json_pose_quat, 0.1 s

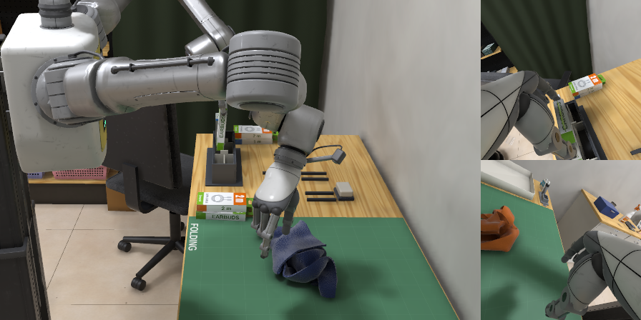R 446 -338 1014, -1 0 -100, -72 -70 1, 53, tips 11 4 134, 16 99 135, 7 47 80, -11 44 71. L 490 389 1033, 27 -4 -96, -13 -99 1, 55, tips 11 -2 134, 16 -99 136, 7 -47 74, -11 -44 65. Base. Camera 143 -1241 1636, 22 88 -43, 97 -23 2
{"right": {"position": [0.446, -0.338, 1.014], "rotation": [0.003, 0.921, -0.389, -0.002], "gripper": 0.053, "thumb": [0.011, 0.004, 0.134], "index": [0.016, 0.099, 0.135], "middle": [0.007, 0.047, 0.080], "ring": [-0.011, 0.044, 0.071]}, "left": {"position": [0.490, 0.389, 1.033], "rotation": [0.012, 0.988, -0.062, 0.138], "gripper": 0.055, "thumb": [0.011, -0.002, 0.134], "index": [0.016, -0.099, 0.136], "middle": [0.007, -0.047, 0.074], "ring": [-0.011, -0.044, 0.065]}, "base": [0.000, 0.000, 0.000]}

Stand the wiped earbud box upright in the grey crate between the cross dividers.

{"right": {"position": [0.445, -0.338, 1.014], "index": [0.016, 0.098, 0.135]}, "left": {"position": [0.495, 0.388, 1.024], "gripper": 0.040, "thumb": [0.010, -0.007, 0.134], "index": [0.016, -0.093, 0.136], "middle": [0.007, -0.047, 0.073], "ring": [-0.011, -0.044, 0.066]}}
